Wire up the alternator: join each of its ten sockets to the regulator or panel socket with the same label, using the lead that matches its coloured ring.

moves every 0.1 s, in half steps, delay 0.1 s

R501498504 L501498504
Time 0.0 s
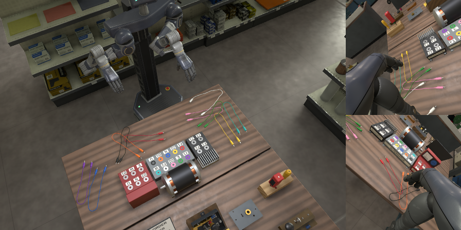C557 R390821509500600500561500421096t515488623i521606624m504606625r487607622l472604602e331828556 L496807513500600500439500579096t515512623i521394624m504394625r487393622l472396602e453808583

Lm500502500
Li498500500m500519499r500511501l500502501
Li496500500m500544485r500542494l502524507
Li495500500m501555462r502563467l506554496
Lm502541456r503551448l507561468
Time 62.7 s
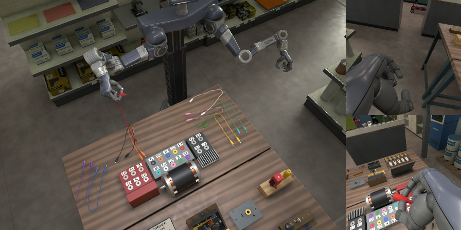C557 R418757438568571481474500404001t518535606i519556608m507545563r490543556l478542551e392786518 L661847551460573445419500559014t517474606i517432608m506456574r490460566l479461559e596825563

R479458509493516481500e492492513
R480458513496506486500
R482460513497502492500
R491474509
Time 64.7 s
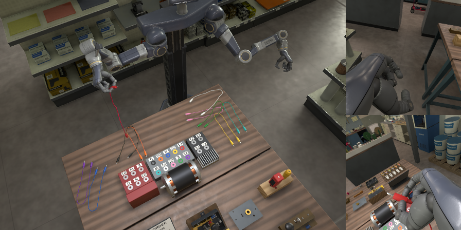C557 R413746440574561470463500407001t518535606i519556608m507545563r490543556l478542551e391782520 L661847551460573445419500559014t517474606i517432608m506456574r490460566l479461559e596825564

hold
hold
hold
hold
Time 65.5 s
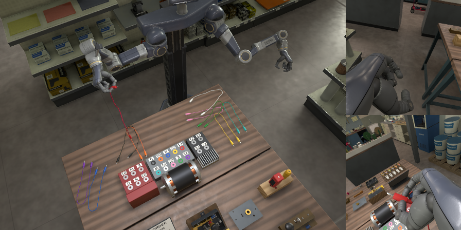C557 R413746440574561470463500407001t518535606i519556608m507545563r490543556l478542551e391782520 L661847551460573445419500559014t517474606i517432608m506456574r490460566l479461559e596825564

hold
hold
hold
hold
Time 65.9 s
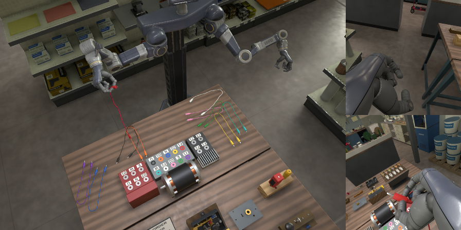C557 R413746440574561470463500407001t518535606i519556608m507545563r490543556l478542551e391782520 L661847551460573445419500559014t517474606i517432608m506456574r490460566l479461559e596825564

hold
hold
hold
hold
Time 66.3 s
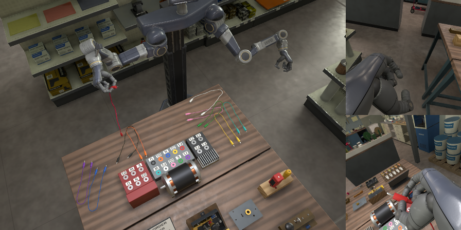C557 R413746440574561470463500407001t518535606i519556608m507545563r490543556l478542551e391782520 L661847551460573445419500559014t517474606i517432608m506456574r490460566l479461559e596825564

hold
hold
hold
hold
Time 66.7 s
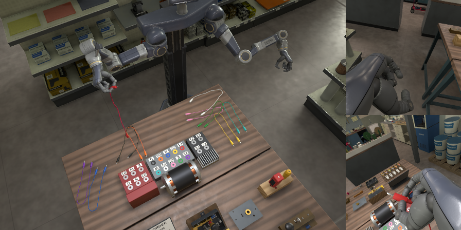C557 R413746440574561470463500407001t518535606i519556608m507545563r490543556l478542551e391782520 L661847551460573445419500559014t517474606i517432608m506456574r490460566l479461559e596825564

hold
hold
R515500508500488500500
R532504512500476502500
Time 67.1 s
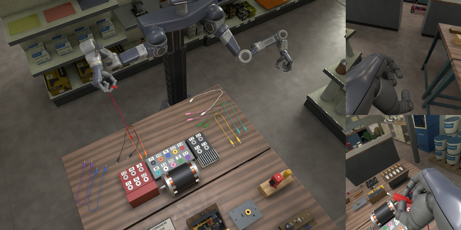C557 R413746440574561471464500407001t518535606i519556608m507545563r490543556l478542551e391782520 L661847551460573445419500559014t517474606i517432608m506456574r490460566l479461559e596825563

R551506515501462506500
R566508521501452510500t502510496i502490494
R586512526502448514500t502506498i501493496m500501499e527490464
R601516532500448516500t502505499i501494497e526496468
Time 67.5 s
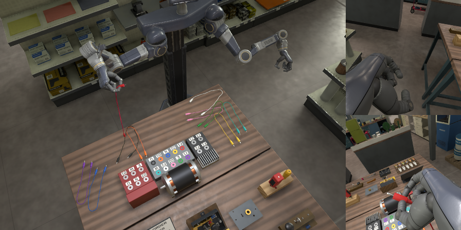C557 R426748444576565495493499400001t519534606i519556608m507545563r490543556l478542551e396781513 L661847551460573445419500559014t517474606i517432608m506456574r490460566l479461559e596825563

R604528534499448518500t501505498e526504468
R596542533497450521500t501507497i502493496e521510475
R568570523493452521500t501509495i502492495e507518489
R540594513489452524500t501510495i502491494e500530498
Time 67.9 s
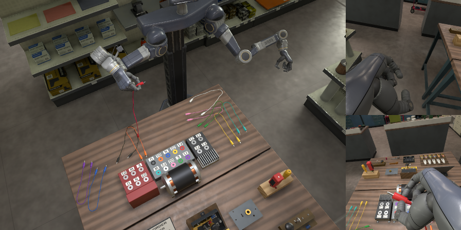C557 R448759451559577523536500407003t519534607i519556608m506546562r490543556l478542551e399783509 L662847551460573445419500559014t517474606i517432608m506456574r490460566l479461559e596825563

R524606511487454524500t501511495i501490494e496540503
R524608513483456525500t501512494i501489493e495538507 Le500500500
R529606516480460527500i502488493e495546509
R537604521476462528500e502550502
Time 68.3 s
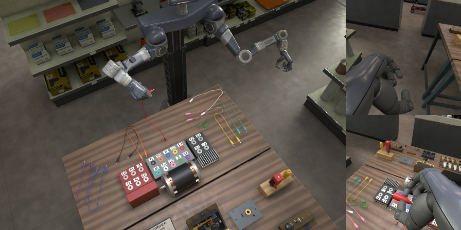C557 R452781453537588529562499421002t519534606i519556607m506546562r490543556l478542551e398792510 L661847551460573445419500559014t517474606i517432608m506456574r490460566l479461559e596825564

R543602518472464528500t501512494e506556501
R544602512469466527500e506554503
R548598495465468525500e512548498
R552594479461470526500e517544494
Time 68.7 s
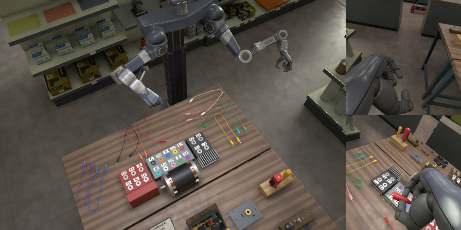C557 R461804455511598515581500441002t519534606i519556608m506546562r490543556l478542551e399804510 L662847551460573445419500559014t517474606i517432608m506456574r490460566l479461559e596825564

R555588462459474524500e528546486
R556580452457476522500e536548483
R557576448456478520500e533546487
R557576446454480519500e527544494
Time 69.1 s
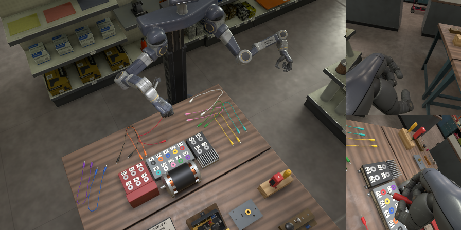C557 R474825443491598481592500460002t519534606i519556608m506546562r490543556l478542551e406814507 L662847551460573445419500559014t517474606i517432608m506456574r490460566l479461559e596825564

R555578444450484517500e526546500
R553580444450486515500
R545586449450488515500
R538596456447488513500
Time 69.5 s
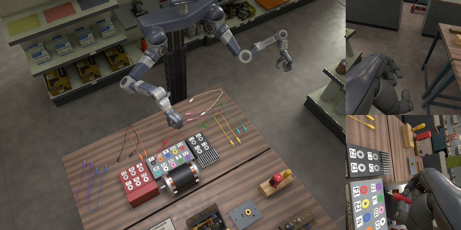C557 R484840431484585450596500470002t519534606i519556608m506546562r490543556l478542551e412825509 L662847551460573445419500559014t517474606i517432608m506456574r490460566l479461559e596825564

R528606470447490511500
R518610481449492511500
R507600493457494508500
R502584498469496506500
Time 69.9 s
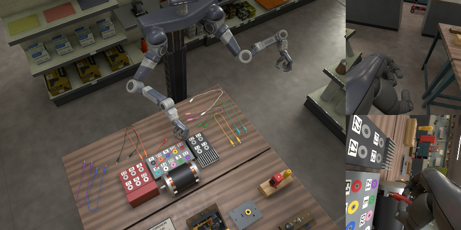C557 R490864424482556419598500478002t519534606i519556608m506546562r490543556l478542551e418843522 L662847551460573445419500559014t517474606i517432608m506456574r490460566l479461559e596825564

R498564500482500504500t501510495i502490494
R498546500494500501500t500506497i501493496
R496524501t500505498i501495497
hold
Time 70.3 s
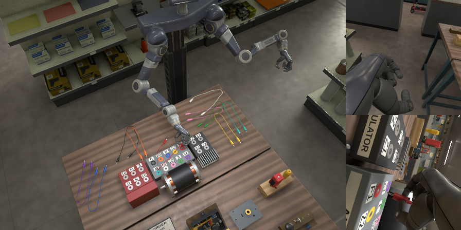C557 R490874423482549415598500479002t519534606i519556608m506546562r490543556l478542551e422849528 L662847551460573445419500559014t517474606i517432608m506456574r490460566l479461559e596825564

hold
hold
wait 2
R498498498
hold
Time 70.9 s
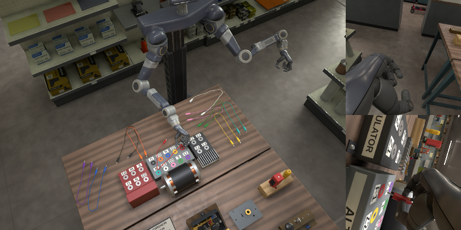C557 R490874423482550415598500479003t519534607i519557608m506546562r490543556l478542551e422849528 L662847551460573445419500559014t517474606i517432608m506456574r490460566l479461559e596825564

hold
hold
R498508502500500502500
R499516504503500504500
R501516504
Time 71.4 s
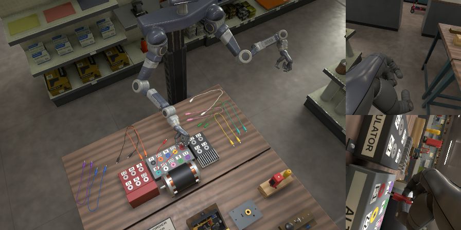C557 R490876423481550415598501479003t519534607i519557608m506546562r490543556l478542551e422849528 L662847551460573445419500559014t517474606i517432608m506456574r490460566l479461559e596825564

R500512502
R498512502
R496512503
hold
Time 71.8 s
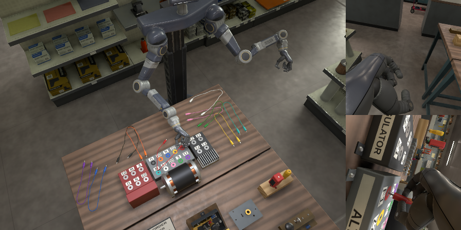C557 R490878423481550416598502479003t519534607i519557608m506546562r490543556l478542551e423850529 L662847551460573445419500559014t517474606i517432608m506456574r490460566l479461559e596825564

Rt501507497i501493496
Rt501508496i501492495
Rt501510496i502491495
Rt502513494i503488493m500499501
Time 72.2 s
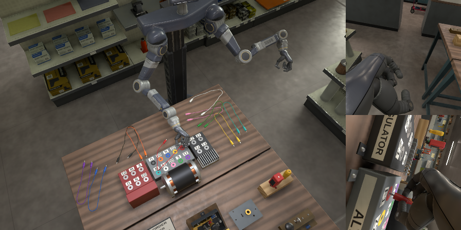C557 R490879423481550416598502479002t518534606i519557607m506546562r490543556l478542551e423850529 L662847551460573445419500559014t517474606i517432608m506456574r490460566l479461559e596825564

R499504506500500502500t503519490i504483489
R501504510501500504500t503520488i504481487
R499506510
hold
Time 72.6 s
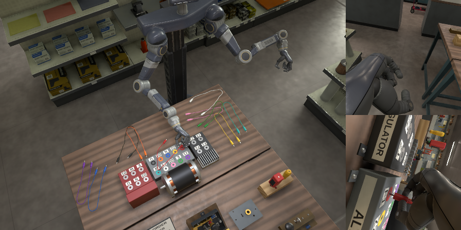C557 R491879424480550415598503479001t518535606i518557608m507545563r490543556l478542551e423850529 L662847551460573445419500559014t517474606i517432608m506456574r490460566l479461559e596825564

R497512505t503519489
R497516505
hold
hold
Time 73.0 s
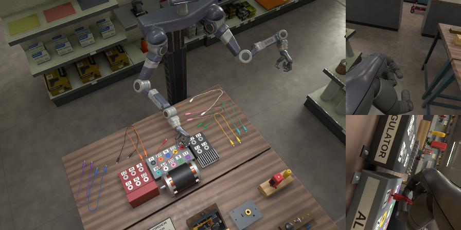C557 R491880424481550415598503479001t518535606i519557608m507545563r490543556l478542551e424851530 L662847551460573445419500559014t517474606i517432608m506456574r490460566l479461559e596825564

hold
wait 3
R496506503t503516492i504483489
R496504501t501506497i501493496
R496502501t500499500i500501500
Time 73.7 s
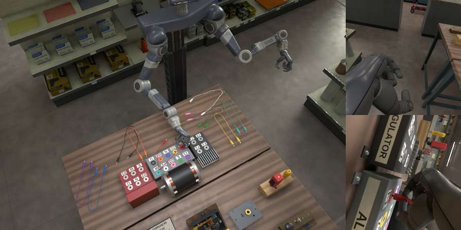C557 R491880424480550416598503479001t518535606i518557608m507545563r490543556l478542551e424851530 L662847551460573445419500559014t517474606i517432608m506456574r490460566l479461559e596825564

R496496503t500498500i500502500
R496480503499500496500t500496501i500503500
R496464503499500492500t500496501i500503500
R496472503t500496500i500505500m500499505r500498503l500500502
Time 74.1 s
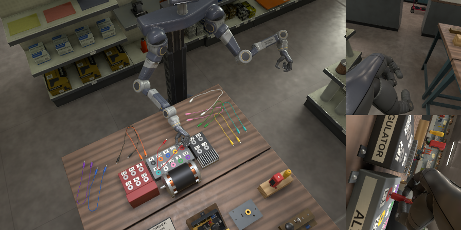C557 R490876425482550416598500479007t518531607i518561608m507545563r490543556l478542551e422850530 L662847551460573445419500559014t517474606i517432608m506456574r490460566l479461559e596825564

Rt500498499m500500506r500498506l500499504
Ri499502499m500500506r500498506l501497504
R500498500m500500506r500500503l501498505
Rt500504500i500495500m500499506r500500505l501499505
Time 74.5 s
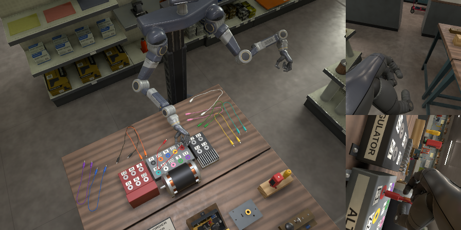C557 R490875425482551416598500479010t518529606i518564608m507544570r490540562l479539556e422849529 L662847551460573445419500559014t517474606i517432608m506456574r490460566l479461559e596825564

R498500498t500505500
R500500498i501495500l500500502
Ri501495500
R498500500i501495500
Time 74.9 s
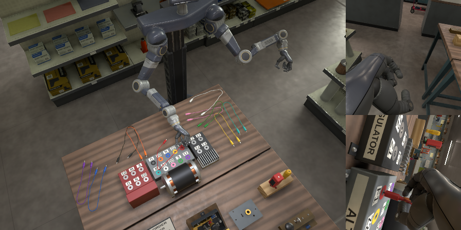C557 R490875424482550416598500479002t518534606i519558608m507543574r490540566l479539559e422849529 L662847551460573445419500559014t517474606i517432608m506456574r490460566l479461559e596825564

Rt500502500i501495500
Rt500503500i500495499
Rt500503500i500496499
R498500502t500502499i500497498m500500499
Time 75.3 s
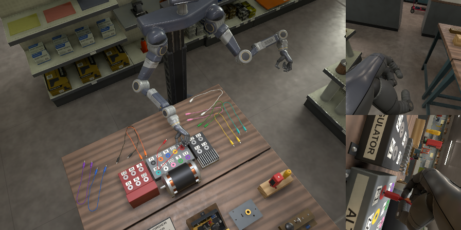C557 R490875424482550416598500479000t518536607i519554608m507543575r490540566l479539559e422849529 L662847551460573445419500559014t517474606i517432608m506456574r490460566l479461559e596825564

Rt501510494i502489493m500500497r500500498l500500498
Rt502517489i504483488r500500497
R498502502t503520487i504481486m500500497l501500497
R498506502m500500497r500500497
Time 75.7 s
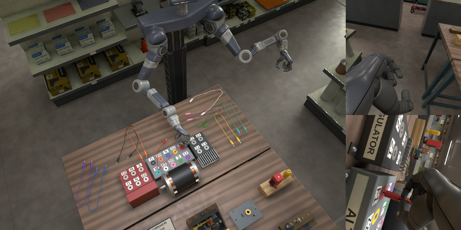C557 R490875424482550415598500479000t517537606i519553608m507543571r490540563l479539557e422849529 L662847551460573445419500559014t517474606i517432608m506456574r490460566l479461559e596825564

R497510505t503518489i504482487m500500497r500500497l501501498
R497514505t503520487i505481485m500500497l501501498
R496518503m500500497r500500497l500500498
R494522503m500500497l500500498
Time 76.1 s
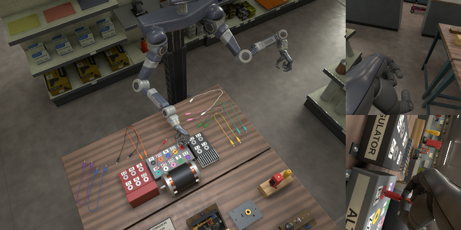C557 R490876424482549415598499479000t517538605i519553608m507543568r490540560l479540555e422850529 L662847551460573445419500559014t517474606i517432608m506456574r490460566l479461559e596825564

R494526503m500500497r500501497l500500498
R494530503
R492532503t504519488i505480485m500501498r500501498l500501498
R490530503
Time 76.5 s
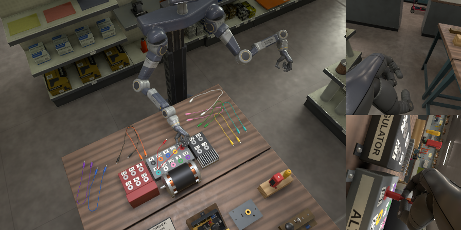C557 R490877424483549415598499480000t516538605i519554608m507544565r490541558l479540552e422850530 L662848551460573445419500559014t517474606i517432608m506456574r490460566l479461559e596825564

hold
Rm500501499r499501499l500501499
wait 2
R496510503
R500494500t505518489i505480485r500501500
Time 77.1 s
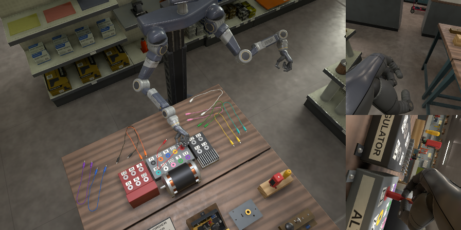C557 R490877424482550415598499479000t515538605i519554609m507545563r490542556l478542551e422850530 L662848551460573445419500559014t517474606i517432608m506456574r490460566l479461559e596825563

R502490500t504512493i503487490m500499502r500500501l500499501
R500490502t502501499i500501496m500497505r500499503l500499503
R499490504t501491502i499512500m499499509r500498508l501498507
R499488504t500489502i498513500m499500508r500499505l501499504
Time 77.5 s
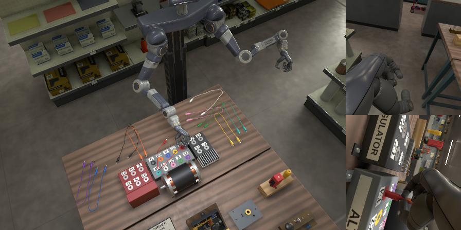C557 R490876424482551416598500479000t518537605i519555607m507543567r490541558l478541553e422850529 L661847550460573445420500559014t517474606i517432608m506456574r490460566l479461559e596825563

R498490502t499489502i498512501
R498490502t499496499i499504500r500500502l500500502
R502484512t500500499m500500502r500499503
R501472522i500499500r500500502e495498505
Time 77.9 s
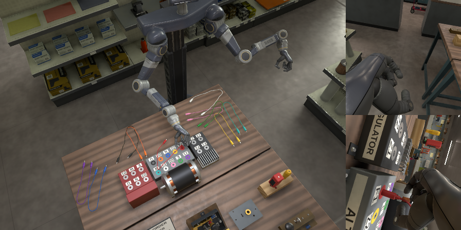C557 R490874425482550416598500479014t517527607i517567608m506544573r490541563l478540557e421849529 L662847551460573445419500559014t517474606i517432608m506456574r490460566l479461559e596825564

R499456536510502499500r500500502l500500501e486490498
R490444544522506495500e476480487
R463444540535508491500e458460478
R435450529545510488500l501499501
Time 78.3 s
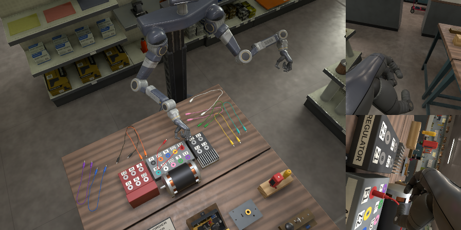C557 R489865433481560422597500477013t518528606i517567608m506543574r490540566l478540559e416845528 L662847551460573445419500559014t517474606i517432608m506456574r490460566l479461559e596825564

R413466516551510487500
R404486505551510487500
R405510497550510485500
R414532494550510483500
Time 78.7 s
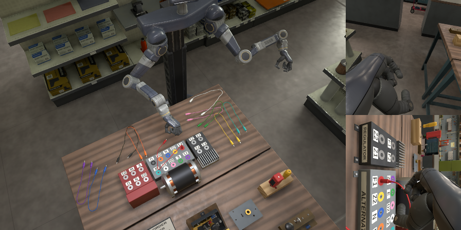C557 R471860437484585450595500469012t518528606i517567608m506543574r490540566l479539560e405833525 L661847551460573445419500559014t517474606i517432608m506456574r490460566l479461559e596825564

R434558493548512481500
R455576494548512481500
R475582495548510481500
R487576494544510482500
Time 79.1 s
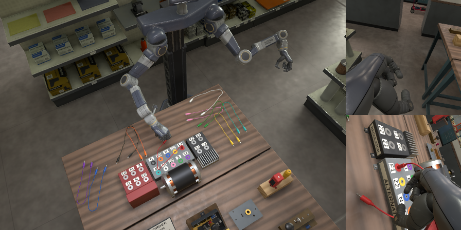C557 R459874436495599485592499462012t518528606i517567608m506543574r490540566l479539560e408833520 L661847551460573445419500559014t517474606i517432608m506456574r490460566l479461559e596825564

R494560497536508485500
R494542499527506488500
R496520501
R498506502
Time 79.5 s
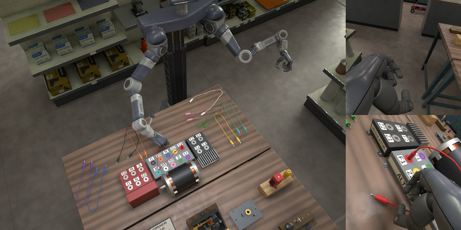C557 R458887436506599510590499457012t518528606i517567608m506543574r490540566l479539560e413832514 L662847551460573445419500559014t517474606i517432608m506456574r490460566l479461559e596825564

R498500502500500500500
hold
hold
R500498502
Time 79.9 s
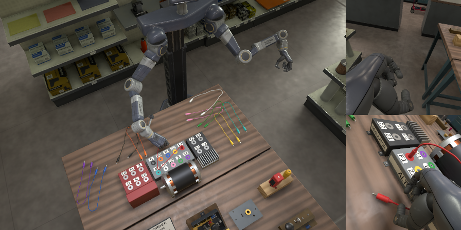C557 R458887436506599510590499457012t518528606i517567608m506543574r490540566l479539560e413832514 L662847551460573445419500559014t517474606i517432608m506456574r490460566l479461559e596825564

hold
R504500514502502500500t500501500i500499500e494498503
R513506533508506497500t500505498i501495498m500500498r500500498l500501498
R513516535509506495500t500502499i500498499m500500499r500500499l500501500
R507532519t500506498i501494498m500500498r500500498l500500498
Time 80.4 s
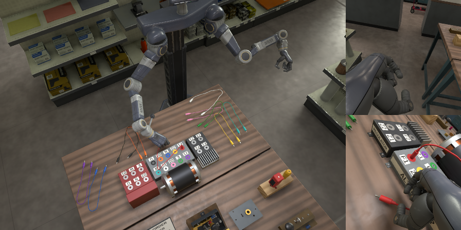C557 R460888441508599514589499454008t518531605i518564606m506543573r490540565l479539559e412834517 L661847551460573445419500559014t517474606i517432608m506456574r490460566l479461559e596825564

R501542506t500498501i500501501m500500501r500500501l500500501
R500544502
R500534502t500501502i500497502
R498518500t500503501i500496501
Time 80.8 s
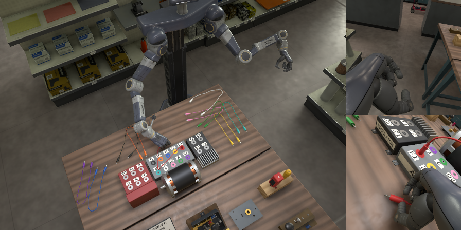C557 R460897442508598515589499454009t518530606i518564607m506543574r490540566l478539559e415837518 L662847551460573445419500559014t517474606i517432608m506456574r490460566l479461559e596825564

Rt500504500i500495500
Rt500504500i501494500
hold
Rt500500498i500498498
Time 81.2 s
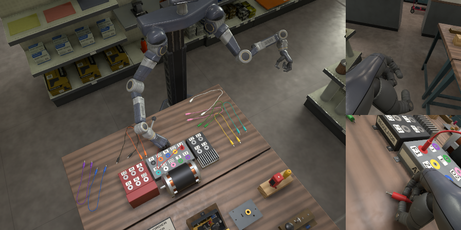C557 R460898442508599515589499454002t518534607i518559609m506543574r490540566l478539560e415837517 L661847551460573445419500559014t517474606i517432608m506456574r490460566l479461559e596825564

Rt501505496i501494495m500500498r500500498l501500498
Rt501510494i502490493m500500497r500500497
Rt501512494i502488494m500500497l501500497
Rm500500497r500500497
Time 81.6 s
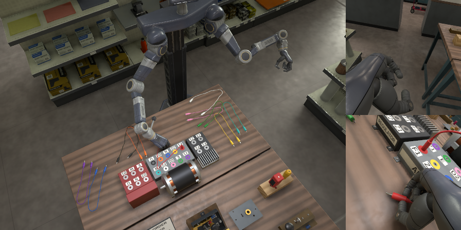C557 R460898441508599515589499454001t518534606i519557607m506543571r490540564l479539558e415837517 L662847551460573445419500559014t517474606i517432608m506456574r490460566l479461559e596825564

Rt501512494m500500497r500500497l501500498
R500498502m500500497r500500497l500500498
R504486501m500500497r500500497l500500498
R510470501
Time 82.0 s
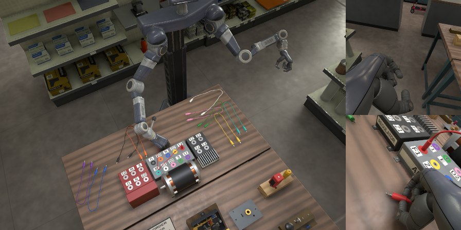C557 R460898442508599515589499454000t518535606i519557607m506543568r490540561l479540555e415837517 L662847551460573445419500559014t517474606i517432608m506456574r490460566l479461559e596825564

R516450498494496503500m500500497r500501497l500501498e485484496
R524432497485492508500e479480497
R538414497473488512500e479480497
R556400494464482515500m500501498r500501498l500501498e485476492
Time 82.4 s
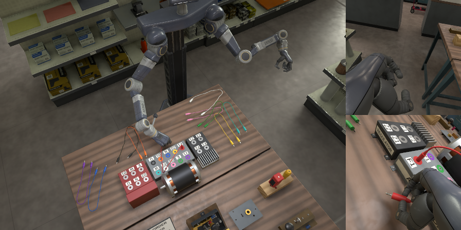C557 R464886440504600507591500457000t518535606i519557607m506543565r490541558l479541553e411833517 L661847551460573445419500559014t517474606i517432608m506456574r490460566l479461559e596825564

R574404492458480516500e495474480
R587416488458480516500
R599432484458480514500m500501499r499502499
R608448481455480510500
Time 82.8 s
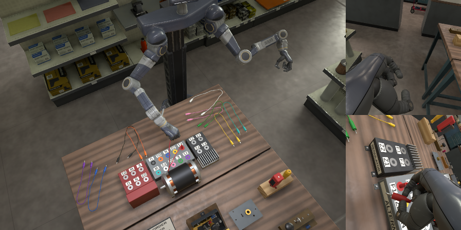C557 R481866436493597476596500471001t518535606i519557607m506544563r490541556l478541551e412828511 L662847551460573445419500559014t517474606i517432608m506456574r490460566l479461559e596825564

R612460480455480508500
R614466480455480508500e548490457
R614468480454478506500e555490458
R612472480452478505500e560498465
